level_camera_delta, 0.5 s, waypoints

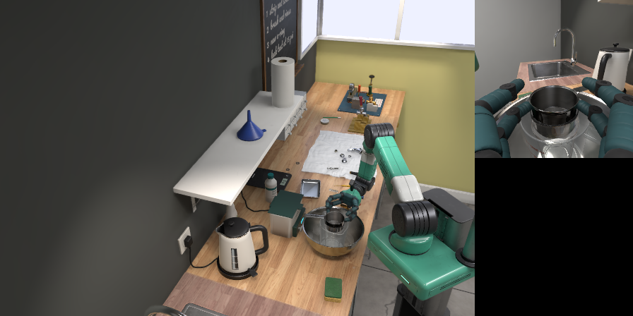R 347 1198 1357, -64 4 -77, -77 0 64, 77, tips 18 -47 147, 18 46 147, -18 40 147, -18 -40 147. Camera 1390, -4 55 83, 100 6 0

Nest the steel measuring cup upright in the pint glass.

R509451511509500492549t500473500i500527500m500518506r500481506
